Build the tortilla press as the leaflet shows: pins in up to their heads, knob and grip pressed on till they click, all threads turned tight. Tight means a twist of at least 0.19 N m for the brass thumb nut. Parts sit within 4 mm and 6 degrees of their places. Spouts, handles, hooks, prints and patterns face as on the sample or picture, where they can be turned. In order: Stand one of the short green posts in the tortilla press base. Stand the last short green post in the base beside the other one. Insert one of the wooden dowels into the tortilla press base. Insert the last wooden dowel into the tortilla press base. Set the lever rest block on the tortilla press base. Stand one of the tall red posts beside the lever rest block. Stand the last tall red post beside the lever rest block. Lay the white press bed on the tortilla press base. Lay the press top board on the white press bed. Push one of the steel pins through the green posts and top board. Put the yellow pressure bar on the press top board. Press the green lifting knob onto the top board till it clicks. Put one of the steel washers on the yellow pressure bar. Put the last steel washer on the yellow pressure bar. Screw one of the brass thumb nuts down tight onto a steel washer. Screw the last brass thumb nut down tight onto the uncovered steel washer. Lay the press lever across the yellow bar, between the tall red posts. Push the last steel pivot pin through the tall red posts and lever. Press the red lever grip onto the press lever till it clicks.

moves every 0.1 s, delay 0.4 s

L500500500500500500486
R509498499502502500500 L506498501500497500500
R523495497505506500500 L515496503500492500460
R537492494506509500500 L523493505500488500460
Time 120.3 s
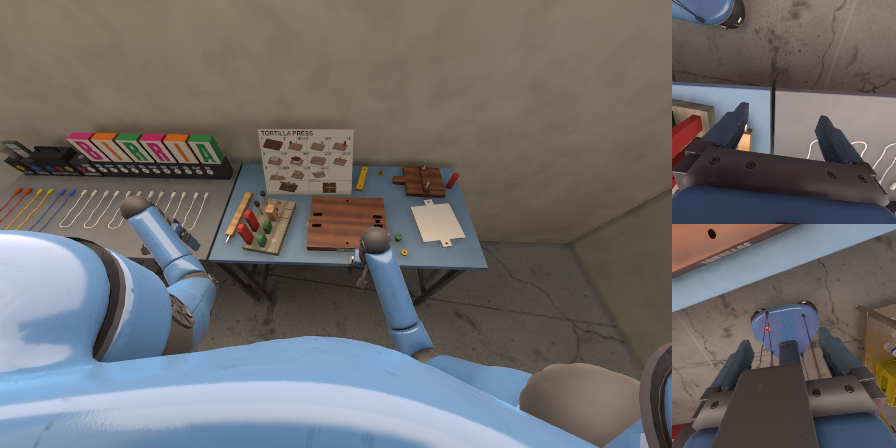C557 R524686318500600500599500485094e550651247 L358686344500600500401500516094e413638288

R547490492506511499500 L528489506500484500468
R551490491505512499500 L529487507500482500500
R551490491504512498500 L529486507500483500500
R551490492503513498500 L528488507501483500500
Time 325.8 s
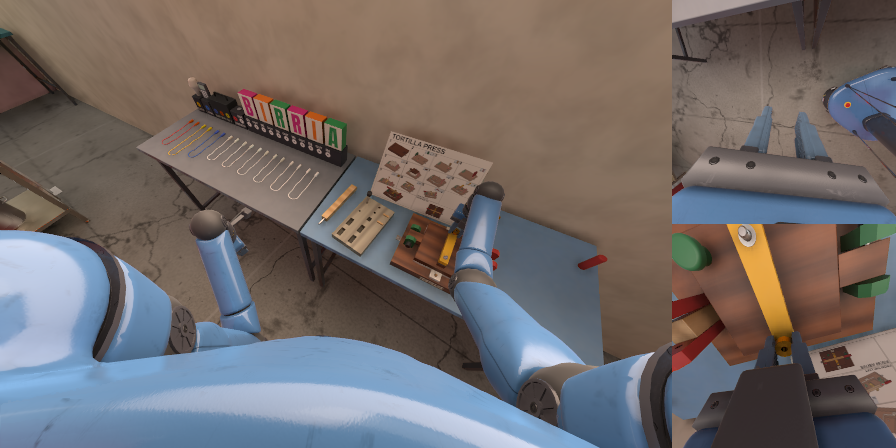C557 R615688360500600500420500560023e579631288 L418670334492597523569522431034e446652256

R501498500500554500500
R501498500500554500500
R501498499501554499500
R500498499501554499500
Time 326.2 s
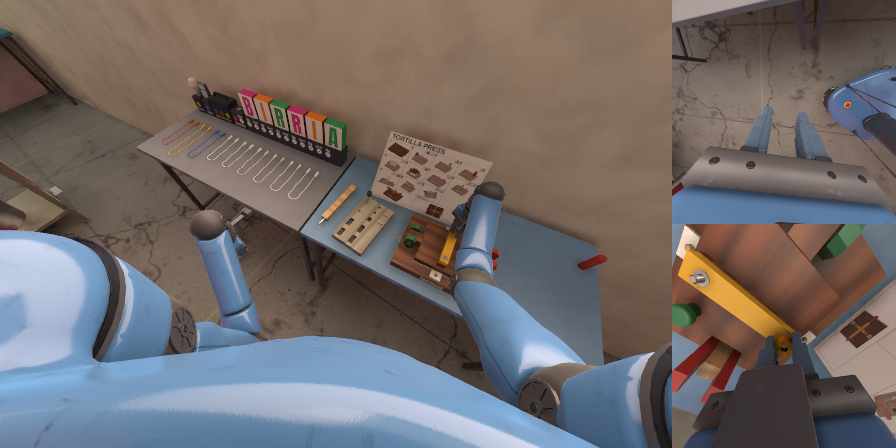C557 R615688360500600500473500596023e580631288 L418670334492597523569522431034e446652256

R500498500500554500500
R500498500500554500500
R501498499500554499500
R501498499500553499500
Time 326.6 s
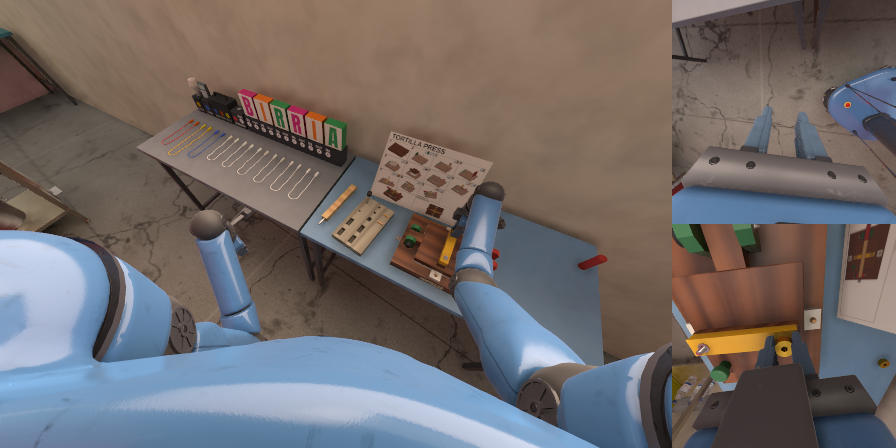C557 R615688360500600500553500585023e579631288 L418670334492597523569522431034e446652255

R500498499500554499500
R500498499500554499500
R500498499500554499500
R500498499500554499500
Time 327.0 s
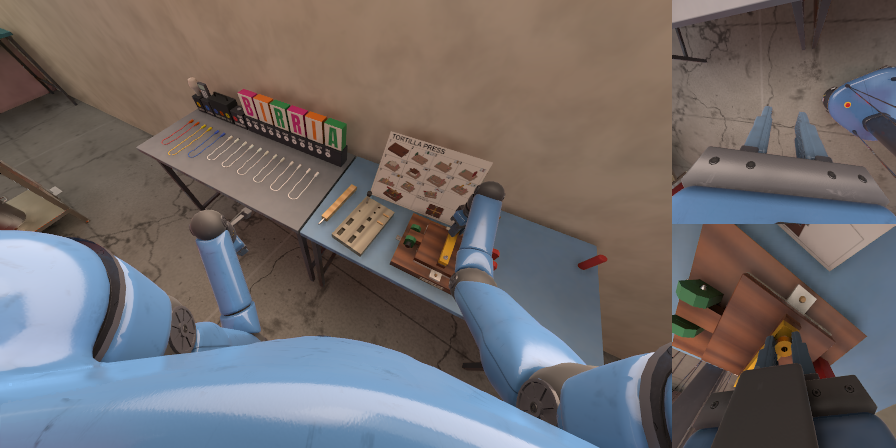C557 R615688360500600500598500519023e579631288 L418670334492597523569522431034e446652255

R500498499500554499500
R500498499500554499500
R500498499500554499500
R500498500500554499500
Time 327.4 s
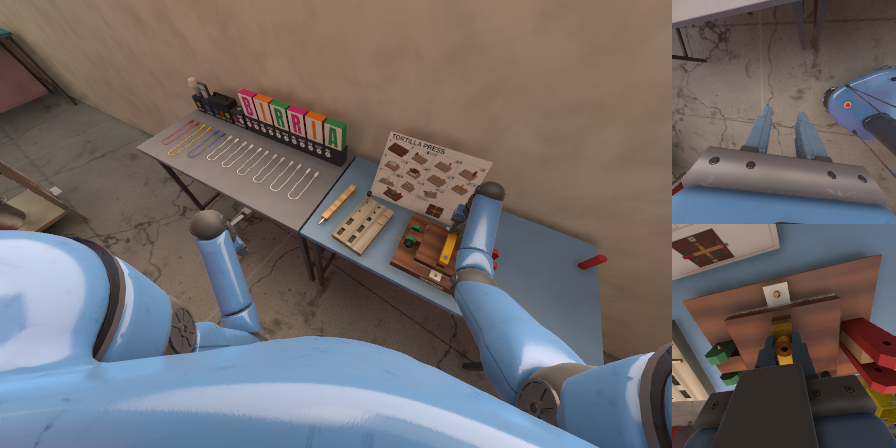C557 R614688360500600500580500440023e579631288 L418670334492597523569522431034e446652255

R500498500500554499500
R500498500500554499500
R500498500500554499500
R500498500500553499500
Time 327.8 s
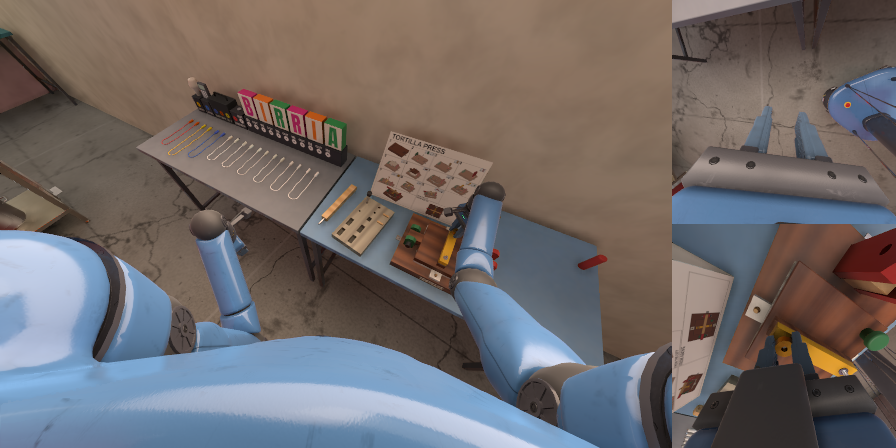C557 R615688360500600500510500400023e579631288 L418670334492597523569522431034e446652255

R500498500500553499500
R500498500500554499500
R500498499500554499500
R500498499500551499510
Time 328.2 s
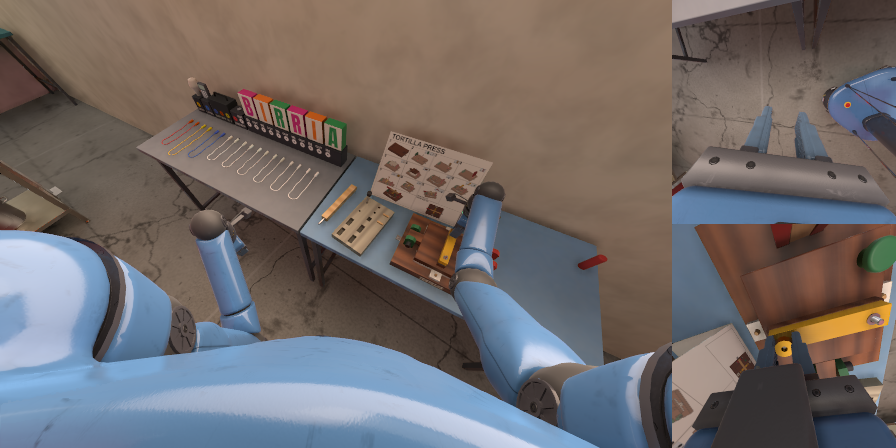C557 R615688360500600500433500426023e579631288 L418670334492597523569522431034e446652256

R500498500500537499509
R500497500500520499500
R500497500500509499500
hold
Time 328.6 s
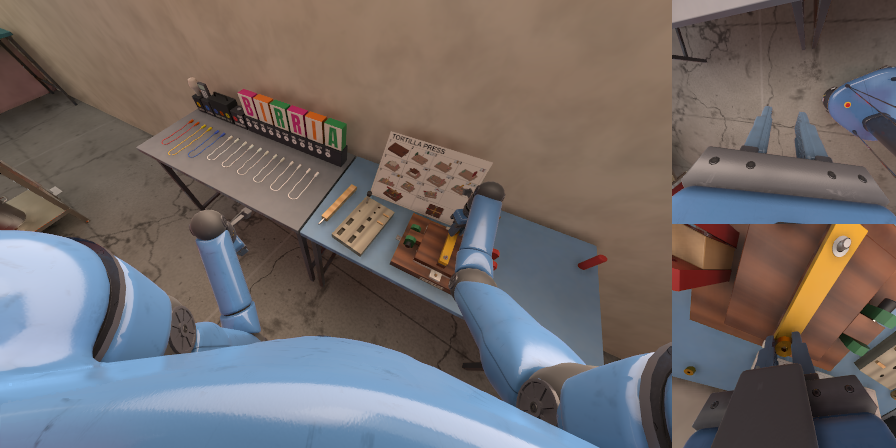C557 R614689360500600500400500498023e579631288 L418670334492597523569522431034e446652255

R500500499500500500500
R500501499
hold
hold
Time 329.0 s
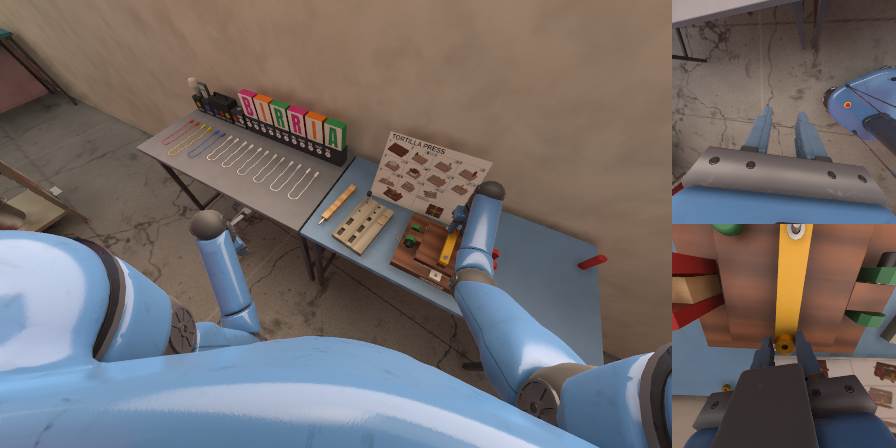C557 R615688360500600500404500527032e579631288 L418670334492597523569522431034e446652256

hold
hold
hold
R499500499
hold
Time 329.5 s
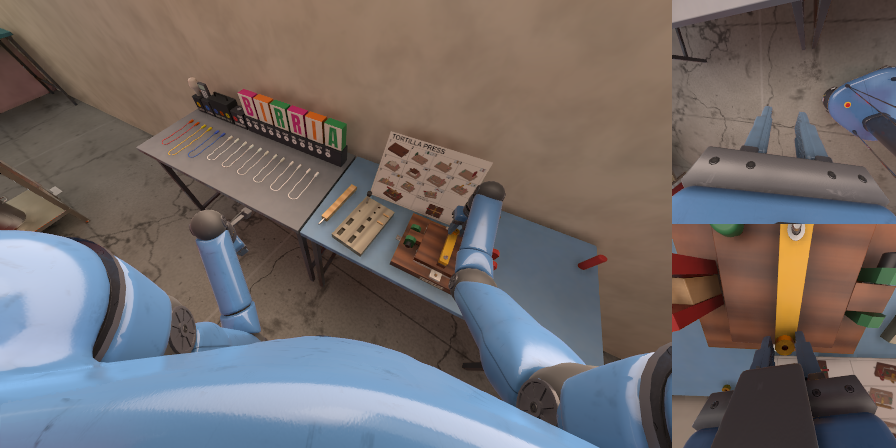C557 R615688360500600500403500526032e579631288 L418670334492597523569522431034e446652256

R500500500
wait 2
R500500500500477500500
R500500500500454500500
R500500500500447500500
R500500500499446500500
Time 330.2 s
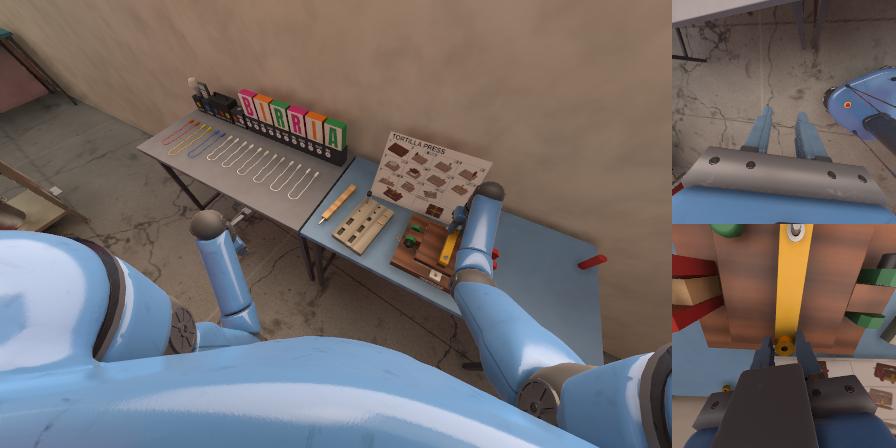C557 R615688360500600500403500526032e579631288 L418670334492597523569522431034e446652256

R500499500499446500500
R500499500500446500500
R500500499500446501500
R500500499500446501500
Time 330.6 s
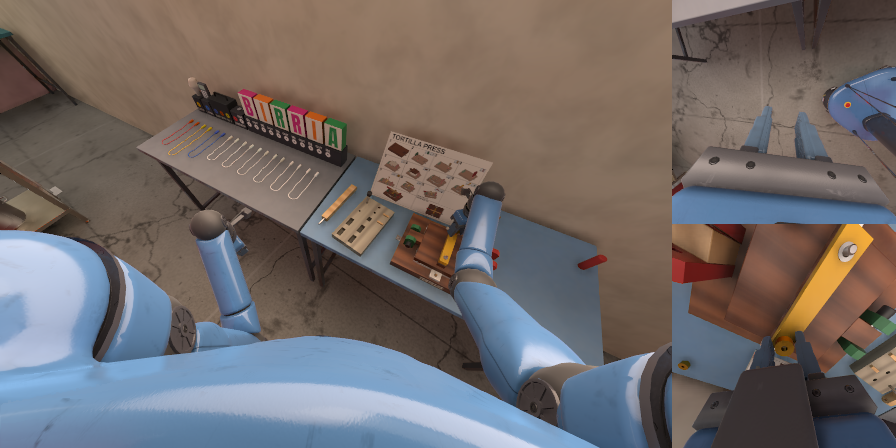C557 R615688360500600500404500472032e579631288 L418670334492597523569522431034e446652256

R500499500500447500500
R500500500500446500500
R499500500500446500500
R500499500500446500500
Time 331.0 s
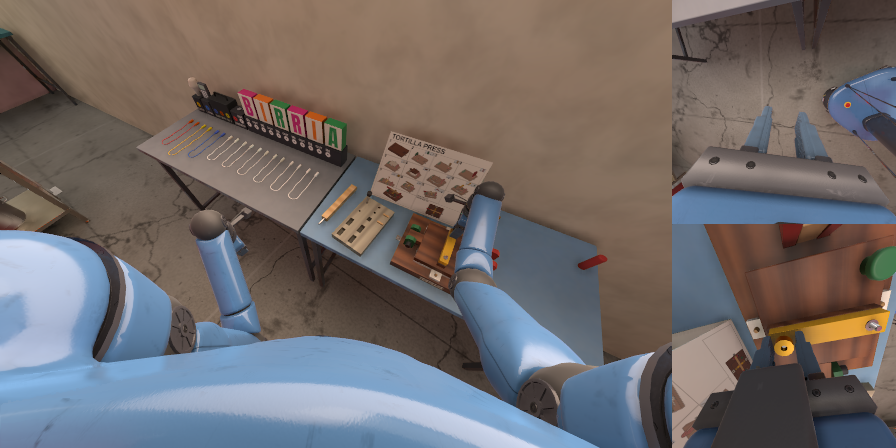C557 R615688360500600500457500410032e579631288 L418670334492597523569522431034e446652256

R500500500499446500500
R500500500499447500500
R500500500500446500500
R500499499500446500500
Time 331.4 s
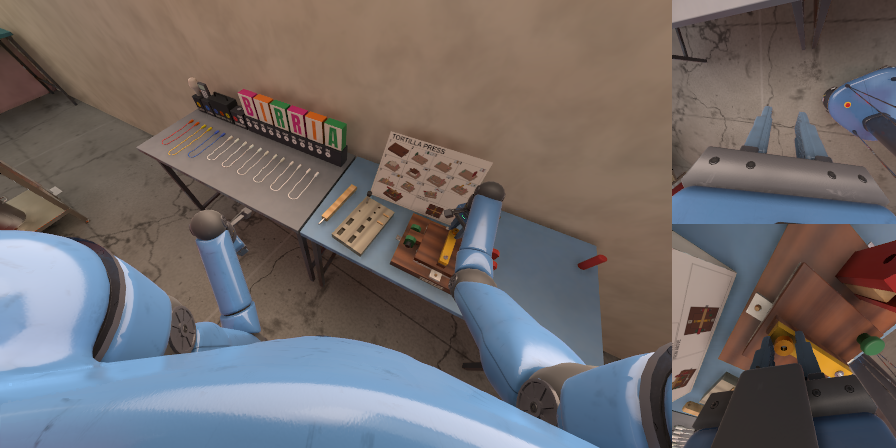C557 R615688360500600500537500407032e579631288 L418670334492597523569522431034e446652256

R500499499500446500500
R500500500500446500500
R500500500500446500500
R500499500499447500500
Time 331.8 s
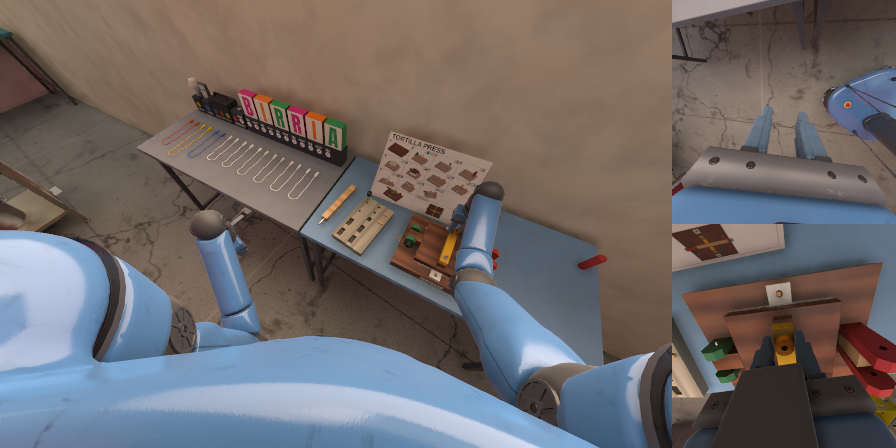C557 R615688360500600500593500465032e579631288 L418670334492597523569522431034e446652256

R500499500499447500500
R500500500500446500500
R500500499500446500500
R500500499500446500500
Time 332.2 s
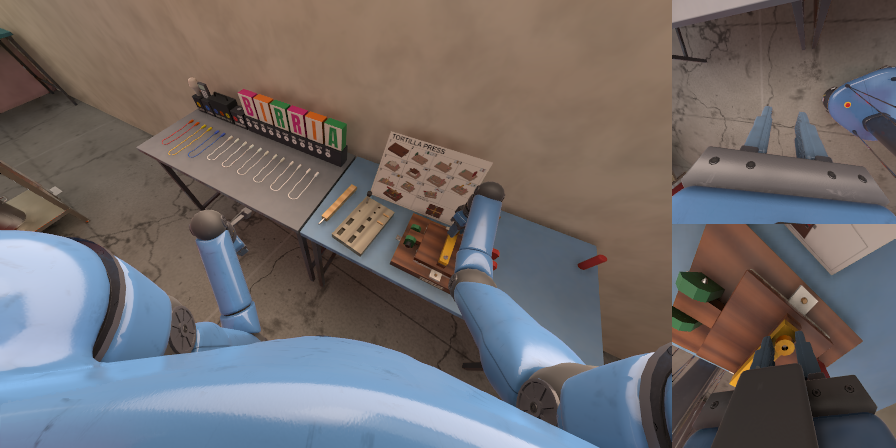C557 R615688360500600500589500545032e579631288 L418670334492597523569522431034e446652256

R500500500500446500500
R500500500500446500500
R500499500500446500500
R500499500499449500468
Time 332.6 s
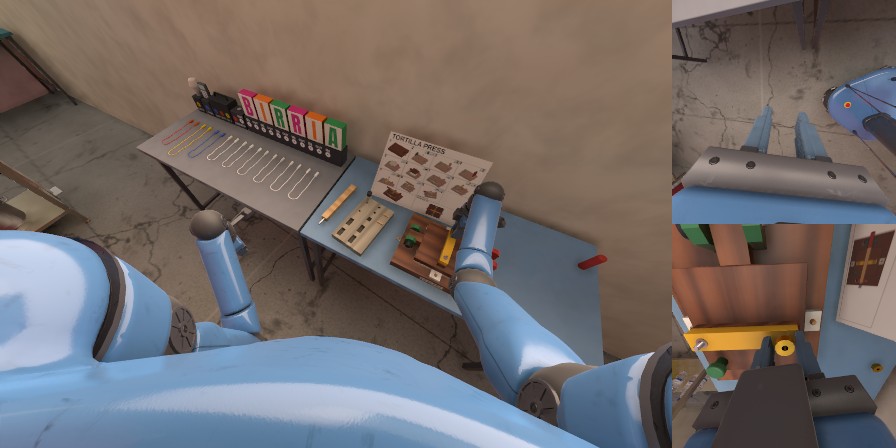C557 R615688360500600500528500596032e579631288 L418670334492597523569522431034e446652256

R500500500499464500500
R500500500500481500500
R500500499500492500500
hold
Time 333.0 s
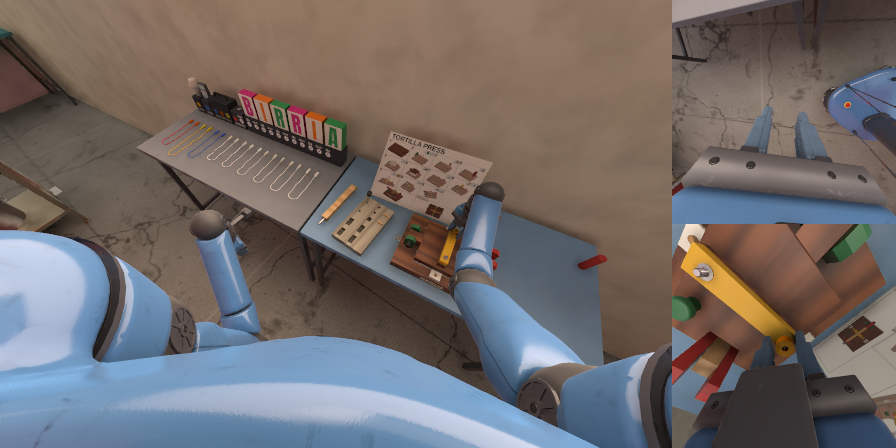C557 R615688360500600500447500585032e579632288 L418670334492597523569522431034e446652256

hold
hold
hold
R500500500500523500500
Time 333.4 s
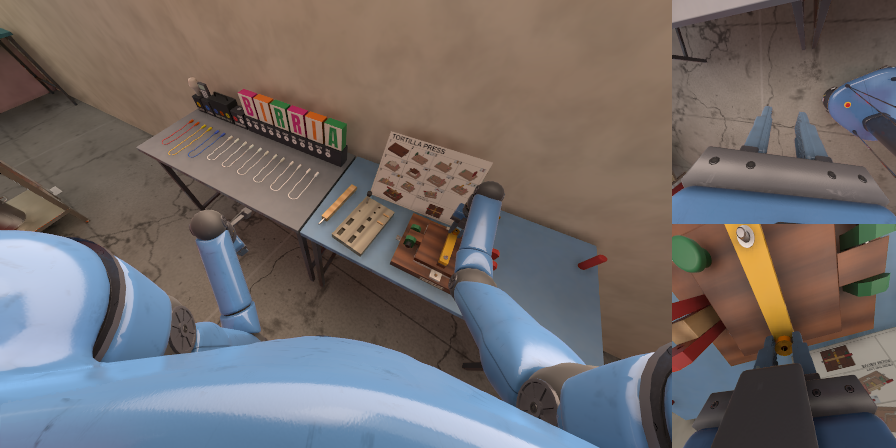C557 R615688360501600500420501560025e579631288 L418670334492597523569522431034e446652256

R500500500500546500500
R500500499501553500500
R500500499501553500500
R500500499500553500500
R500500499500554500500
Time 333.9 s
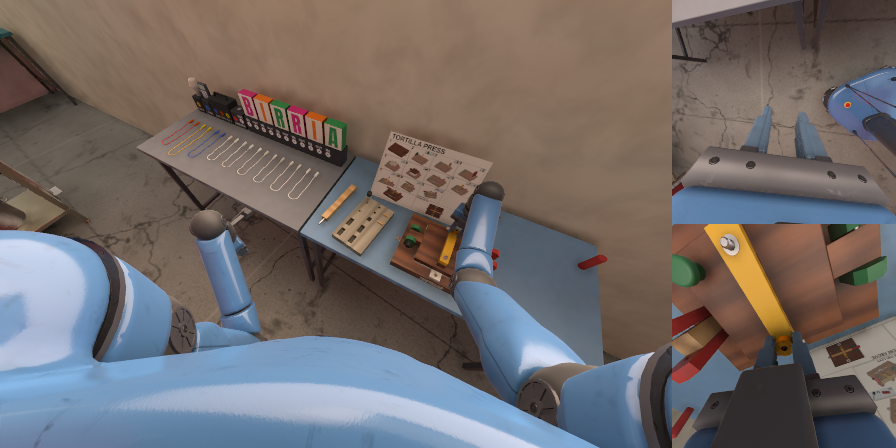C557 R615688360500600500437501578025e579631288 L418670334492597523569522431034e446652256

R500500499500554500500
R500500499500554500500
R500499499500554500500
R500499499500554500500
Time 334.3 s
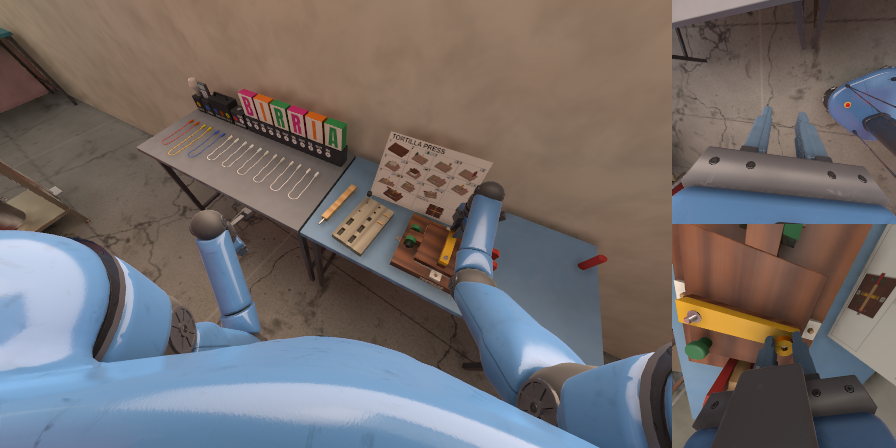C557 R615688360500600500514500599024e579631288 L418670334492597523569522431034e446652255

R500499499500554500500
R500499499500554499500
R500499499500554499500
R500499500501554499500
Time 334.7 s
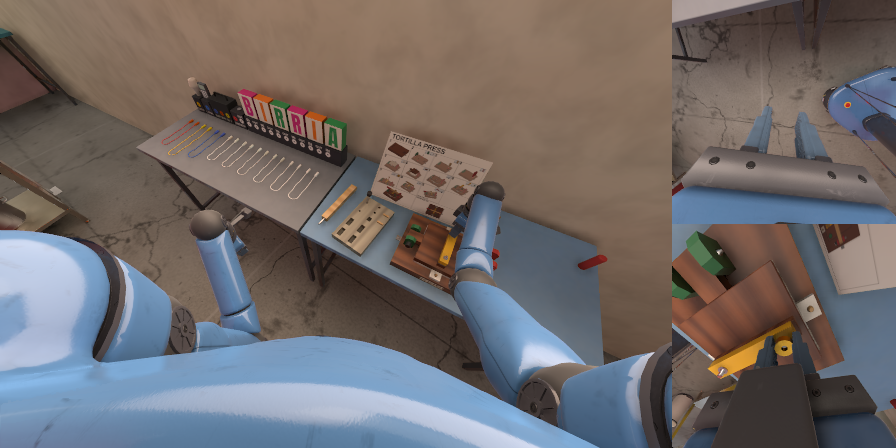C557 R614688360500600500583500556024e579631288 L418670334492597523569522431034e446652255

R500499500501554500500
R500499500500554500500
R500499500500553500500
R500499500500553499500
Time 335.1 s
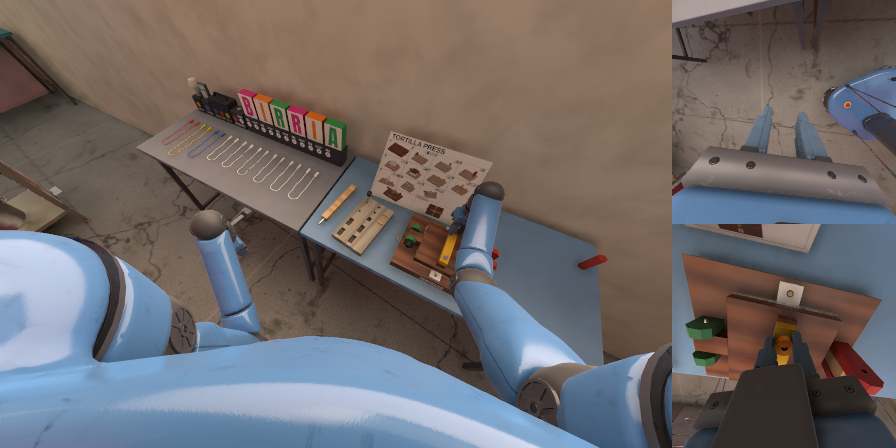C557 R615688360500600500597500477024e579631288 L418670334492597523569522431034e446652255

R500499500500554499500
R500499500500554500500
R500499500500554500500
R500499500500554499500
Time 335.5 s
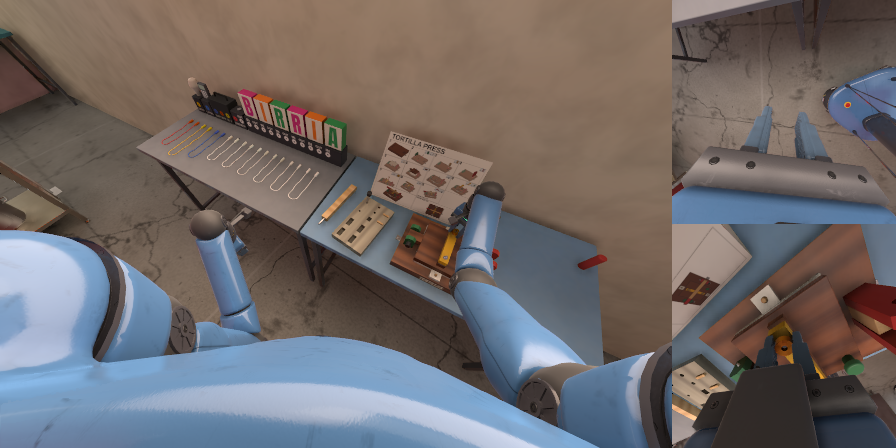C557 R615688360500600500549500413024e579631288 L418670334492597523569522431034e446652256

R500499500500554499500
R499499500501554499500
R500499500501554500500
R500499500500554500500
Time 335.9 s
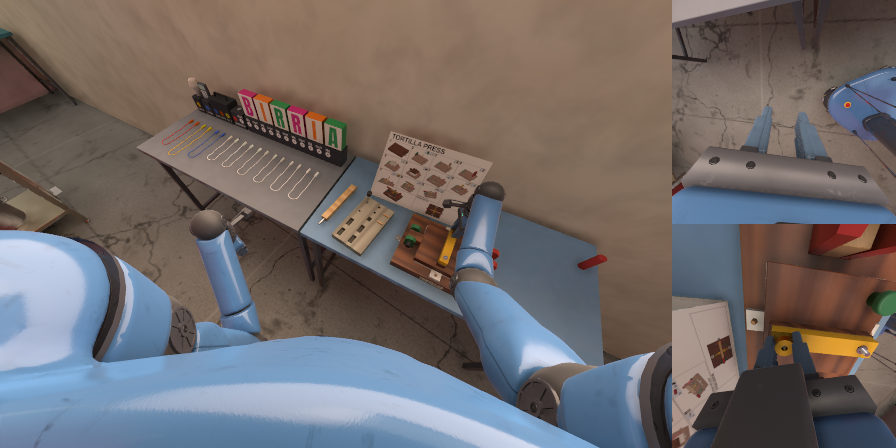C557 R615688360500600500469500405024e580631288 L418670334492597523569522431034e446652256

R500499500500553500500
R500499500500551499510
R500499500500537499507
R500499500501520500500
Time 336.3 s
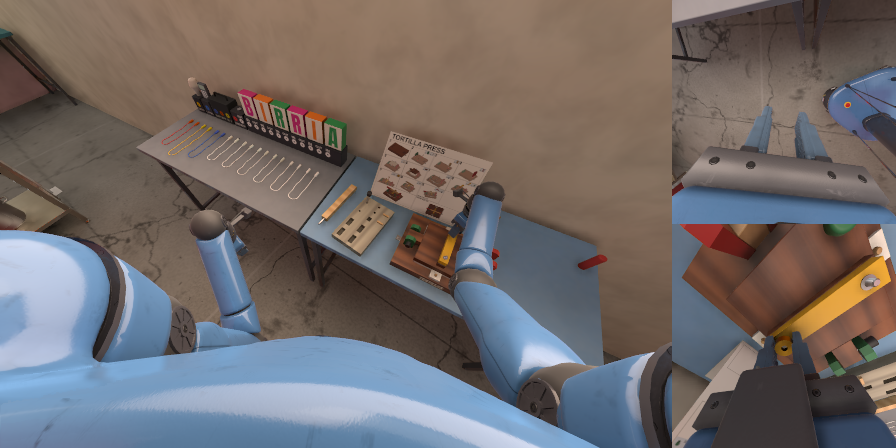C557 R615688360500600500409500459024e579631288 L418670334492597523569522431034e446652256

R500499500501508500500
hold
hold
hold
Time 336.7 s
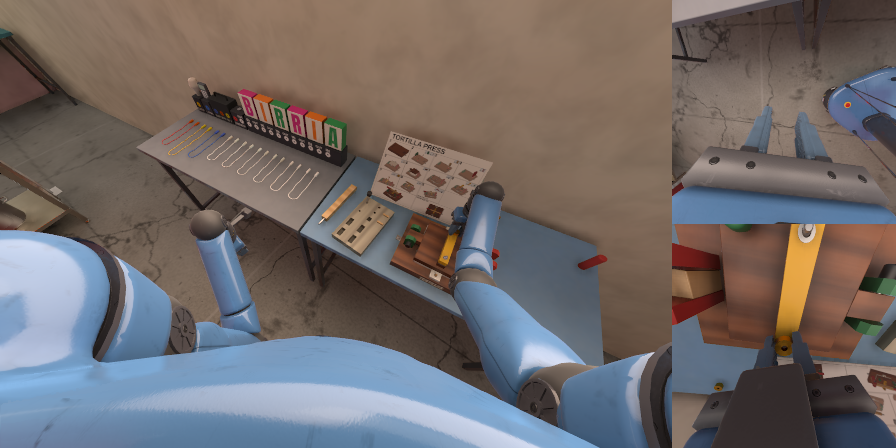C557 R614688360500600500402500522028e579631288 L418670334492597523569522431034e446652256

hold
hold
hold
R500499500500477500500
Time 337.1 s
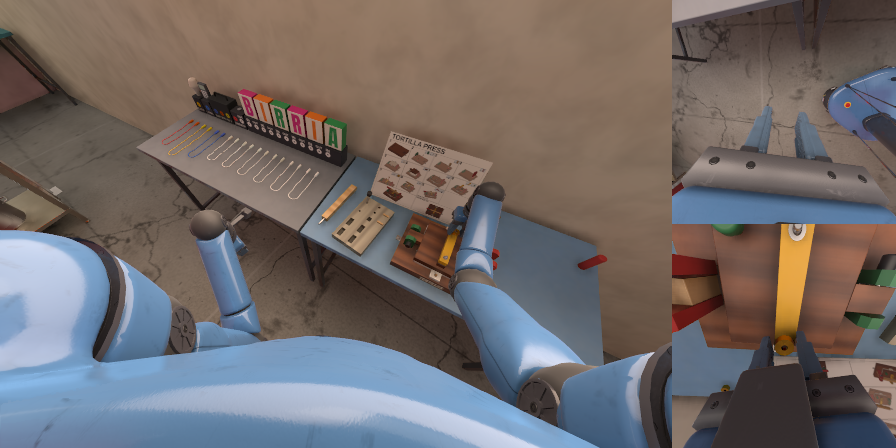C557 R615688360500600500403500525031e579631288 L418670334492597523569522431034e446652256

R500499500499454500500
R500500500499447500500
R500500500500447500500
R500500500500447500500
R500500500500446500500
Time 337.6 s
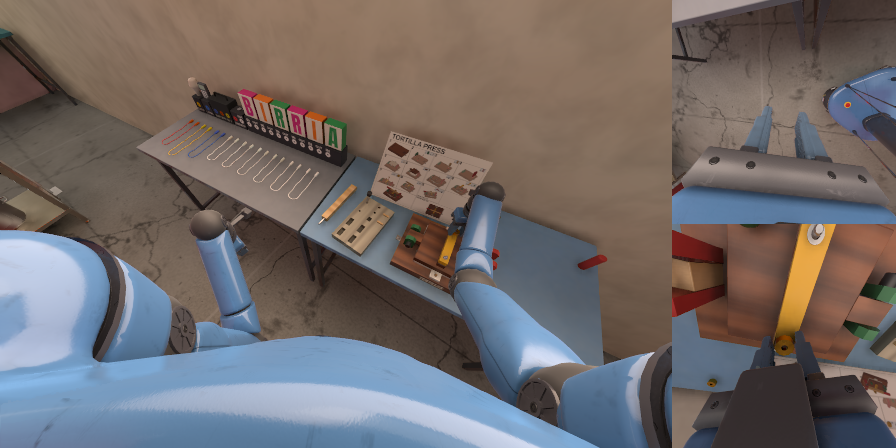C557 R615688360500600500400500501031e579631288 L418670334492597523569522431034e446652256

R500499500500446500500
R500499499500446501500
R500500499499446501500
R500500500500447500500
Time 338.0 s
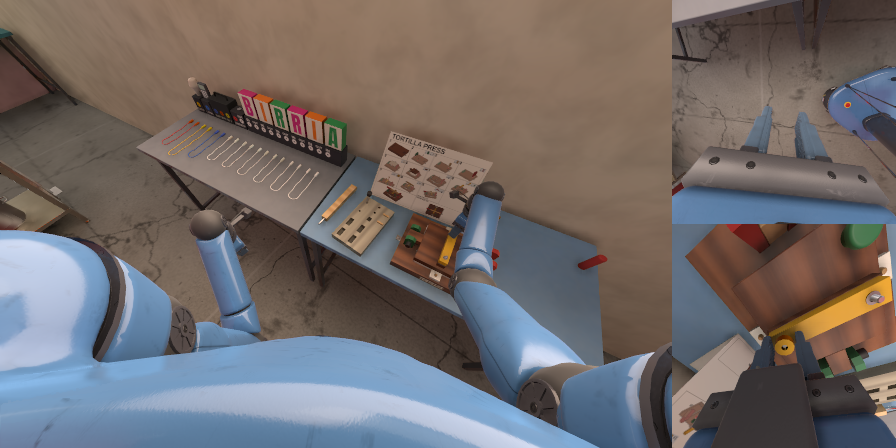C557 R615688360500600500431500428031e579631288 L418670334492597523569522431034e446652256

R500500500500447500500
R500500500500446500500
R500499500500446500500
R500499500500446500500
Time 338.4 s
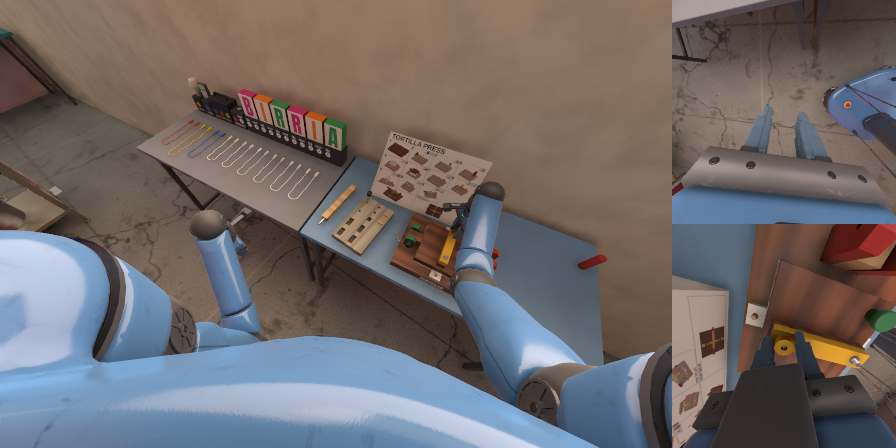C557 R615688360500600500507500400031e580631288 L418670334492597523569522431034e446652256

R500500500499446500500
R500500500499446500500
R499500499500447500500
R499500499500447500500
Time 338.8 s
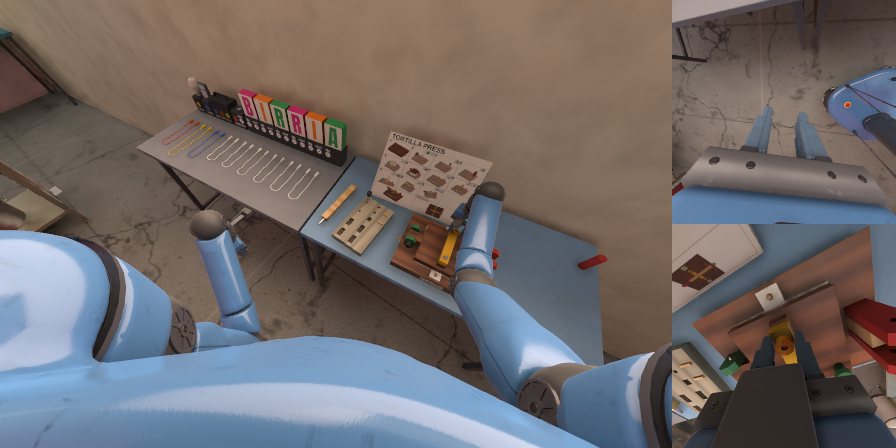C557 R615688360500600500578500437031e579631288 L418670334492597523569522431034e446652256

R500500500500446500500
R500499500500446500500
R500499500500446500500
R500500500500446500500
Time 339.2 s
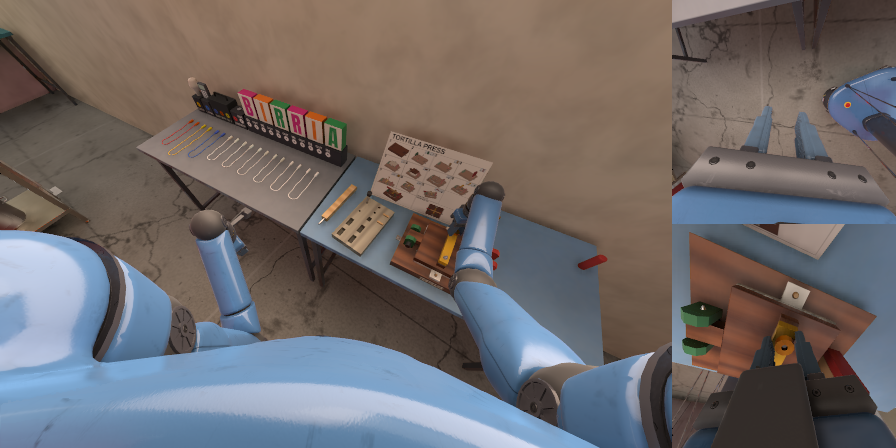C557 R614688360500600500599500515031e579631288 L418670334492597523569522431034e446652256

R500500500500446500500
R500500500499447500500
R500499500499447500500
R500499500500446500500
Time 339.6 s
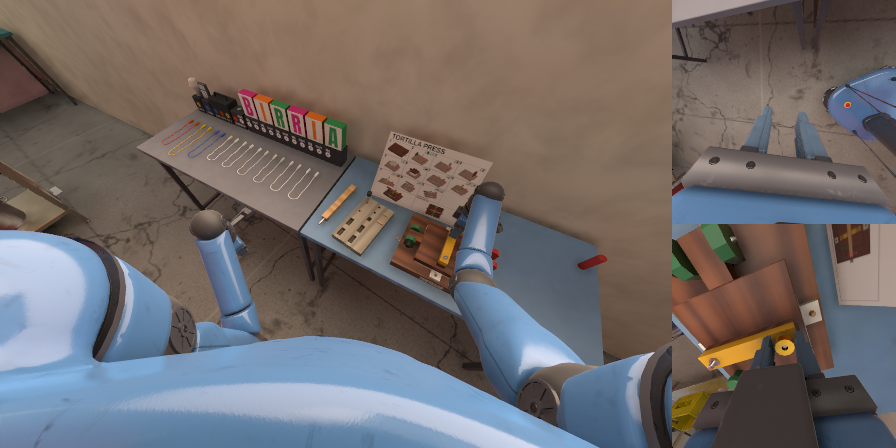C557 R614688360500600500556500583031e579631288 L418670334492597523569522431034e446652256

R500500499500446500500
R500500499500449500468
R500500500500464500500
R500500500500480500500
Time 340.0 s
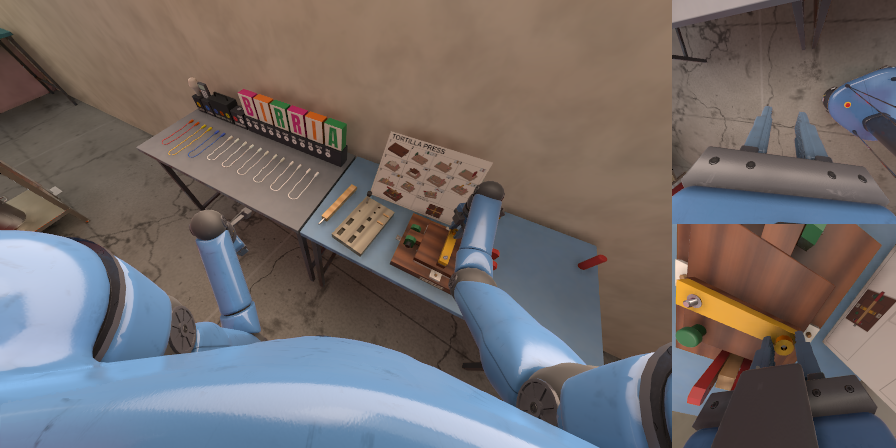C557 R614688360500600500477500597031e579631288 L418670334492597523569522431034e446652256

R500499500500491500500
hold
hold
hold
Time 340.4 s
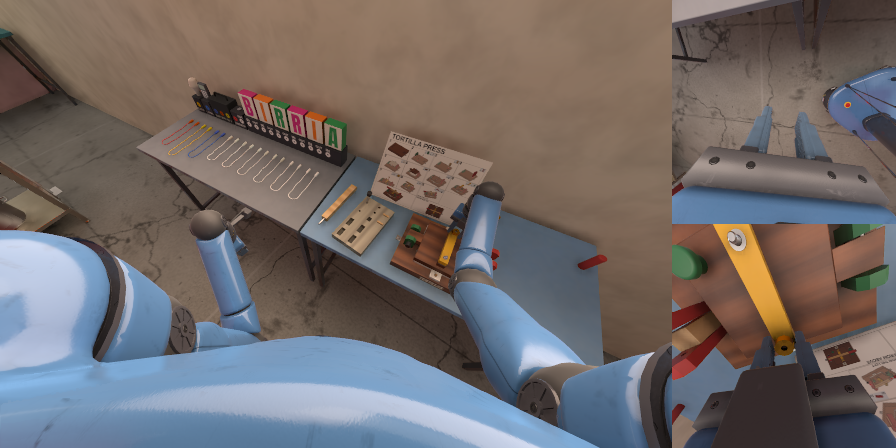C557 R614688360500600500423500564031e579631288 L418670334492597523569522431034e446652256

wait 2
R500499500500522500500
R500499500500544500500
R500499500500550500500
R500499500500551500500
R500499500501551500500
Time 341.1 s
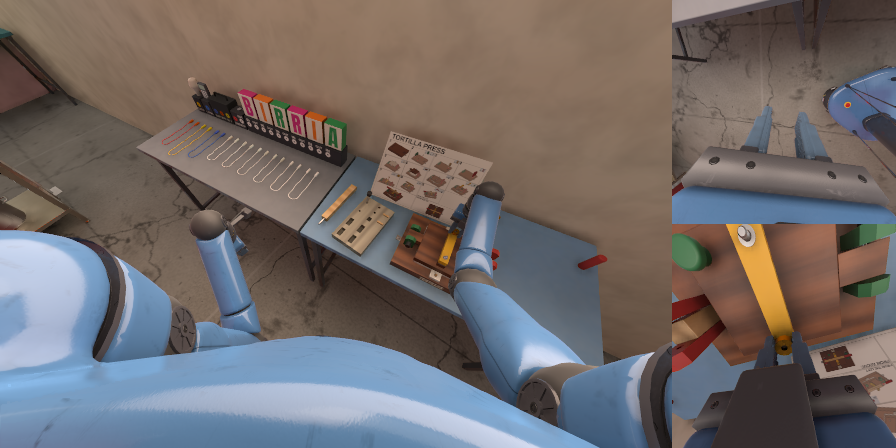C557 R614688360500600500420500560024e579631288 L418670334492597523569522431034e446652256

R500499500501551500500
R500499500500551500500
R500499500500551500500
R500499500500551500500
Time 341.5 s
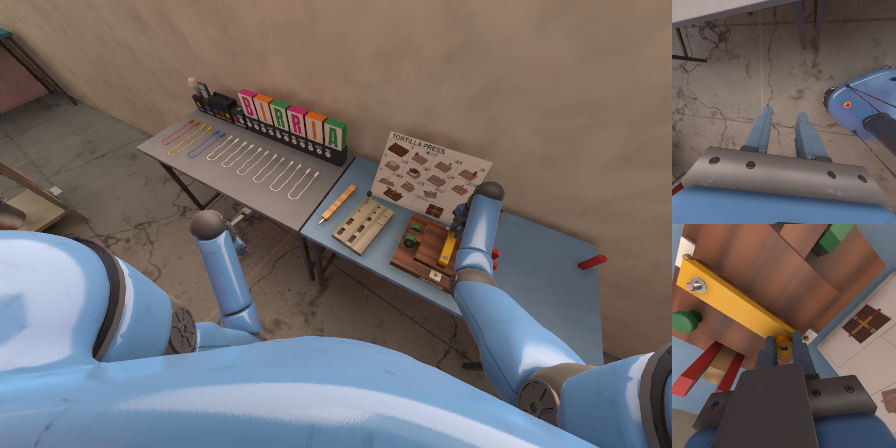C557 R614688360500600500480500598024e579631288 L418670334492597523569522431034e446652256

R500499500500551499500
R500499500500551499500
R500499500500551500500
R500499500501551500500
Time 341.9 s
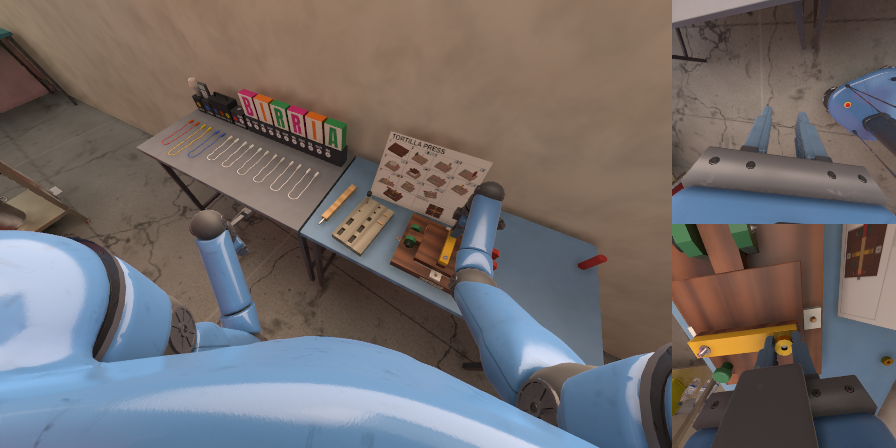C557 R614688360500600500555500583024e579631288 L418670334492597523569522431034e446652256

R500499500501551500500
R500499499500551500500
R500499499500551500500
R500499500500551500500
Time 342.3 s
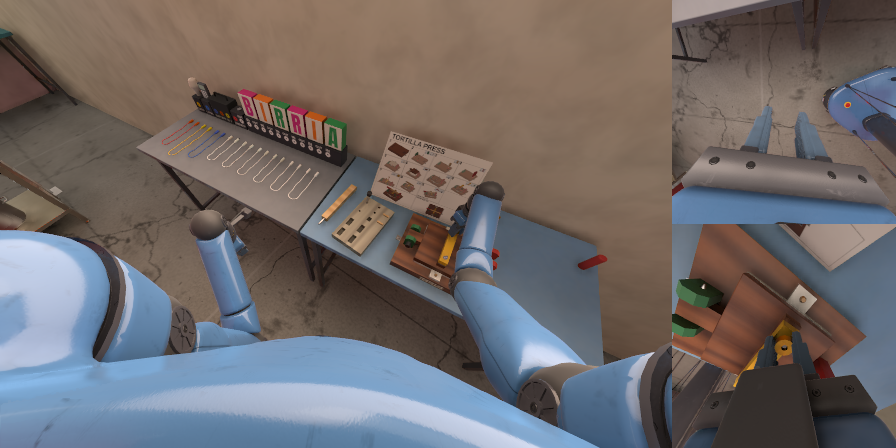C557 R614688360500600500598500520024e579631288 L418670334492597523569522431034e446652256

R500499500500551500500
R500499500500552500500
R500499500500552499500
R500499500500551499500
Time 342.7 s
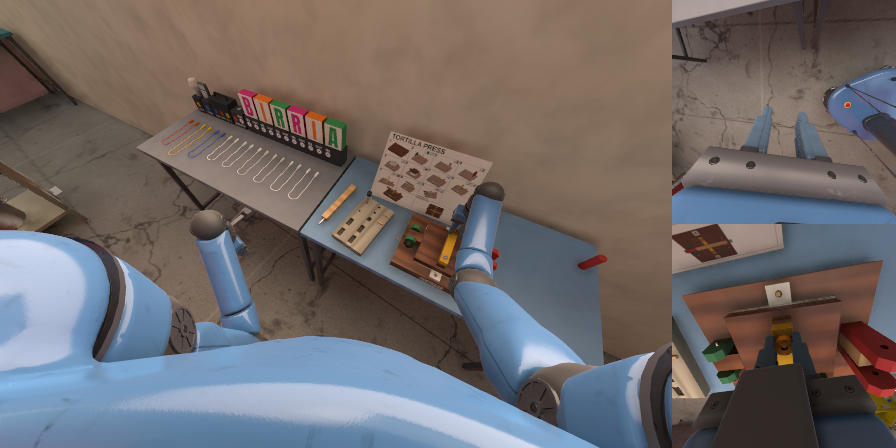C557 R614688360500600500583500445024e579631288 L418670334492597523569522431034e446652255

R500499500500551500500
R500499500501551500500
R500499500501551500500
R500499500500552500500
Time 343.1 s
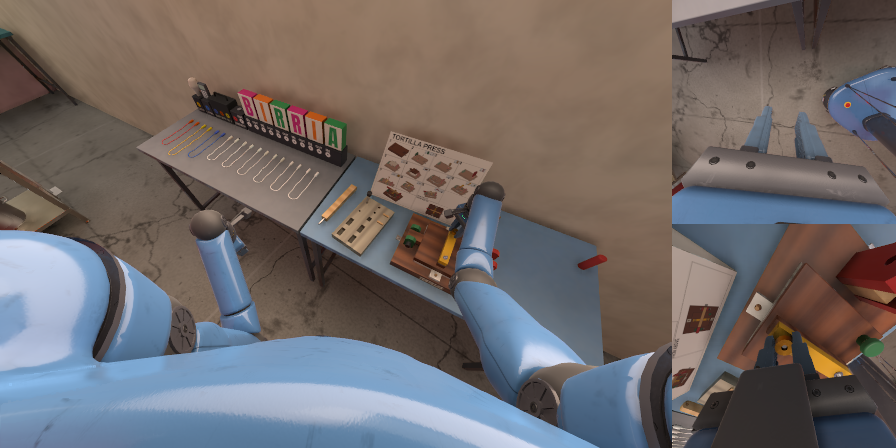C557 R615688360500600500519500402024e579631288 L418670334492597523569522431034e446652256

R500500500500480500500
hold
hold
hold
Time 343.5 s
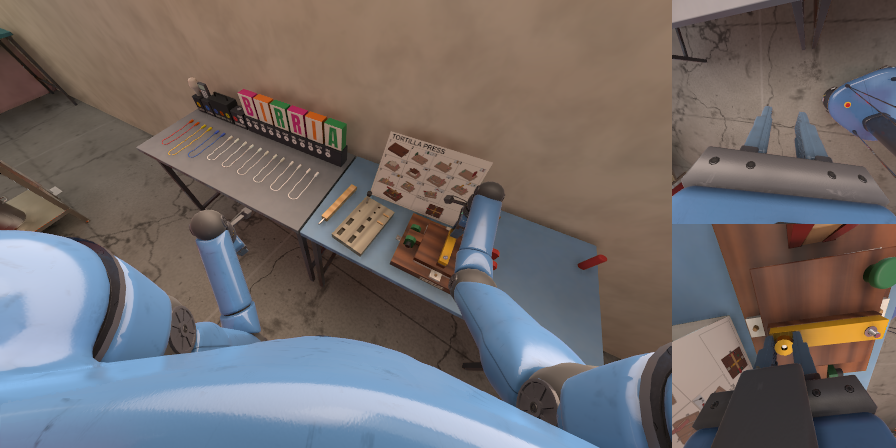C557 R615688360500600500445500416025e579631288 L418670334492597523569522431034e446652256

hold
R500500500500510500500
R500500500500520500500
R500500500500523500500
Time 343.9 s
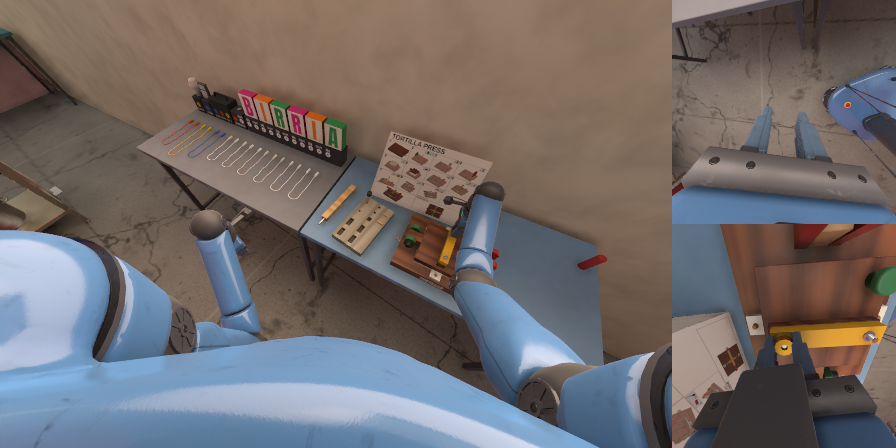C557 R615688360500600500461500408024e580631288 L418670334492597523569522431034e446652256

R500500500500522500500
R500500500500514500500
hold
hold
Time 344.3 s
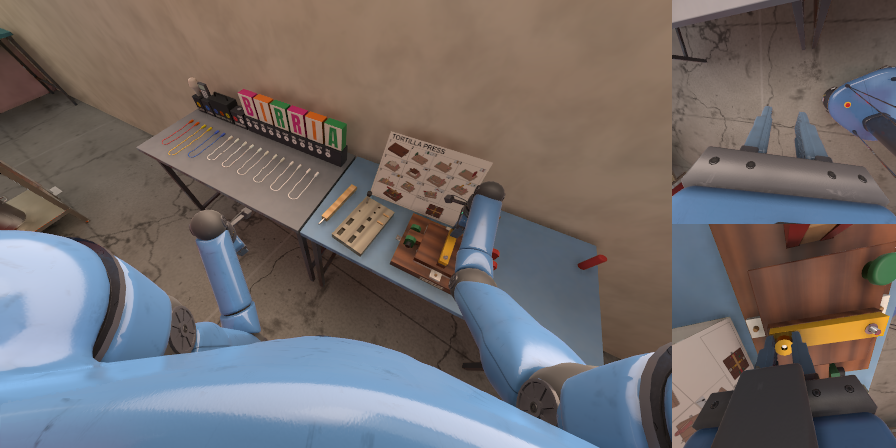C557 R615688360500600500448500415023e580631288 L418670334492597523569522431034e446652256

R500500500500511500500
R500500500500521500500
R500500500500524500500
R500500500500522500500
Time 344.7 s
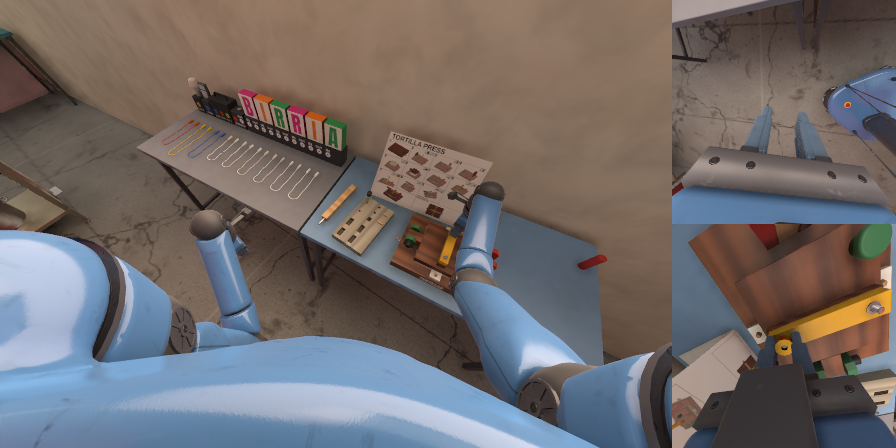C557 R615688360500600500431500427023e580631288 L418670334492597523569522431034e446652256

R500500500500514500500
hold
hold
R500500499500512500500
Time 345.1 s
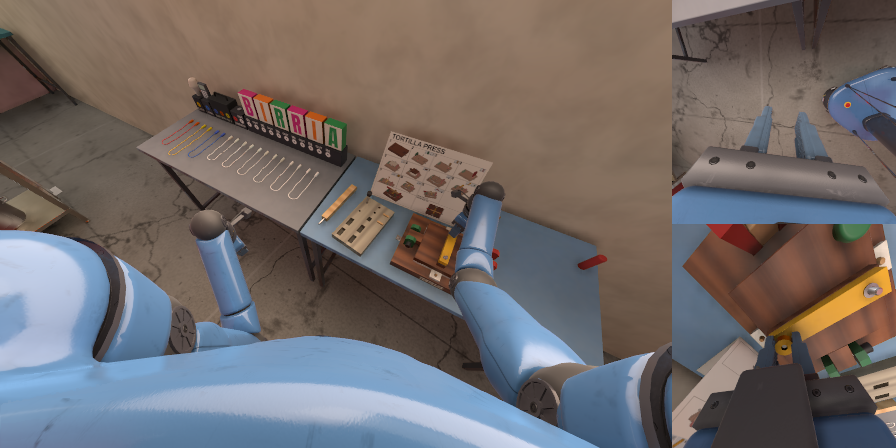C557 R615688360500600500416500446023e580631288 L418670334492597523569522431034e446652256

R500500499500522500500
R500500500500524500500
R500500500500523500500
R500500500500514499500
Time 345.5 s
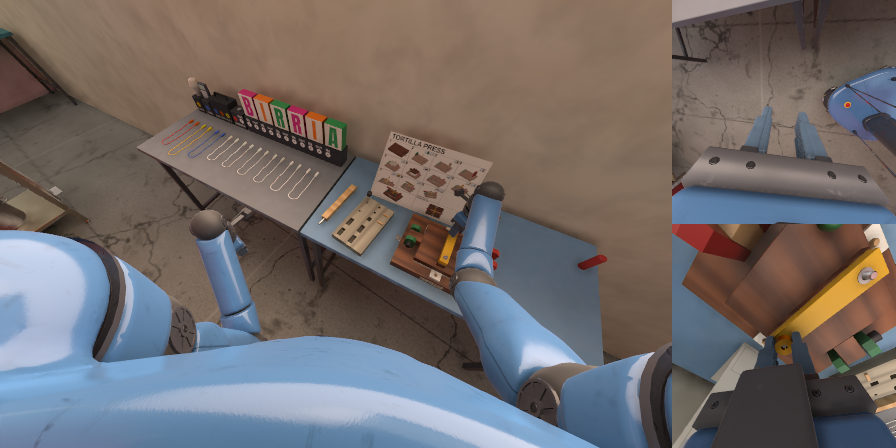C557 R615688360500600500411500455023e580631288 L418670334492597523569522431034e446652256

R500500500500505499500
hold
hold
R500500500500500500513
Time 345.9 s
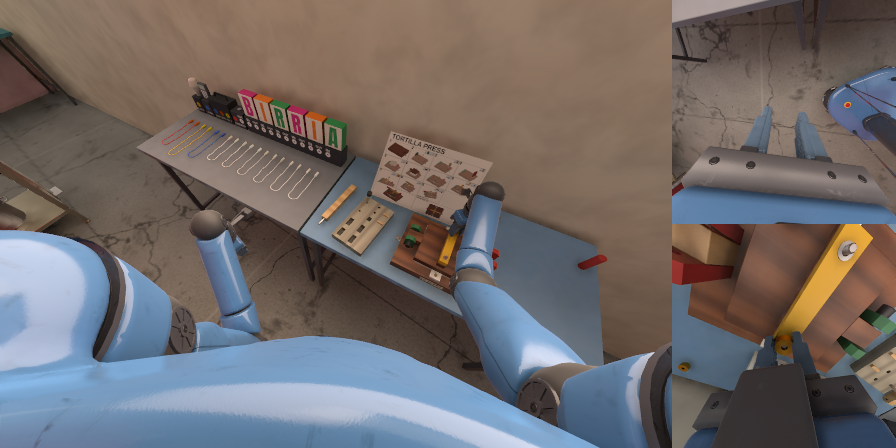C557 R615688360500600500401500487025e580631288 L418670334492597523569522431034e446652256

hold
hold
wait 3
R500492500
R500480499
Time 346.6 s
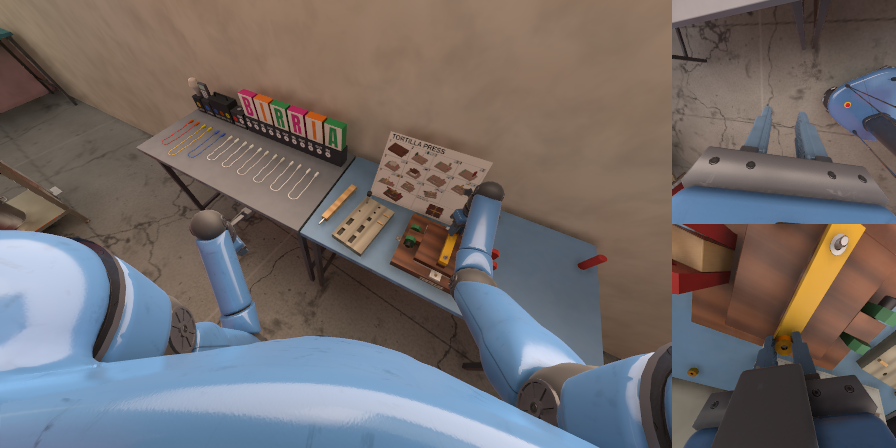C557 R615688360500600500400500491025e579631288 L418670334492597523569522431034e446652256

R501476499500497500500
R502481498500490500500
R503486496500484500500
R505489493500483500500
